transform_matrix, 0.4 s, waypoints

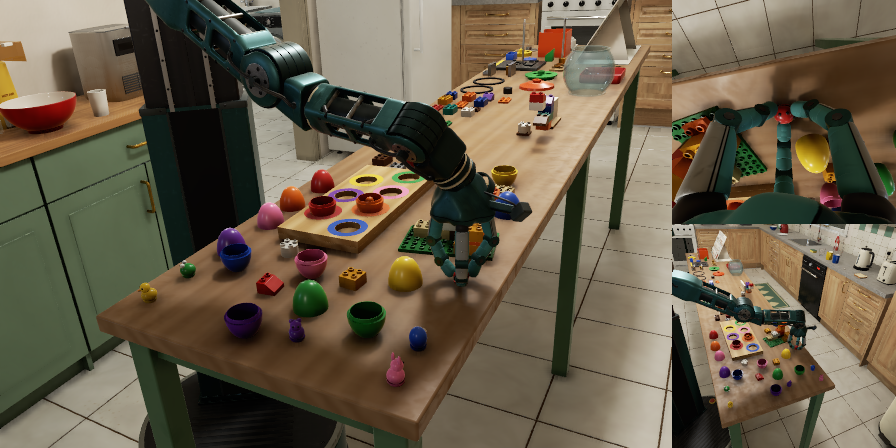R 433 469 22, -1 0 -100, 29 -96 0, 20, tips 0 -18 153, 16 9 153, -16 9 153. Base. Camera 1240 278 487, -91 1 -41, 4 100 -8
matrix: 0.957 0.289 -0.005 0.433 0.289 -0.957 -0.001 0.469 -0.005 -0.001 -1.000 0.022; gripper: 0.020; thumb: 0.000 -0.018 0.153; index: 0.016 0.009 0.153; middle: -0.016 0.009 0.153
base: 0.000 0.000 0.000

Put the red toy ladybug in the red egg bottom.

matrix: 0.957 0.289 -0.005 0.430 0.289 -0.957 -0.001 0.467 -0.005 -0.001 -1.000 0.080; gripper: 0.005; thumb: 0.000 -0.015 0.152; index: 0.011 0.006 0.151; middle: -0.011 0.006 0.151
